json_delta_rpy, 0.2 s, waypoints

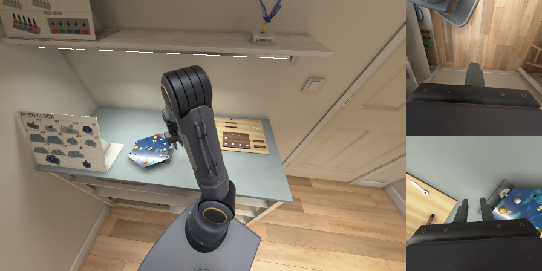R 397 -352 80, 0 -1 -100, 37 93 -1, 26. L 171 380 251, 1 0 -100, -48 88 0, 0. Base. Head -54 49. Camera 18 -63 687, 39 -53 -75, -81 -59 0

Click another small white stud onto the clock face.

{"right": {"position": {"x": -55.4, "y": -87.1, "z": -1.9}, "rotation": {"roll": 0.2, "pitch": 0.0, "yaw": -17.1}}, "left": {"position": {"x": 0.5, "y": 0.1, "z": -0.1}, "rotation": {"roll": 0.3, "pitch": 0.0, "yaw": -0.3}}, "head": {"pan": 0.1, "tilt": 0.0}}
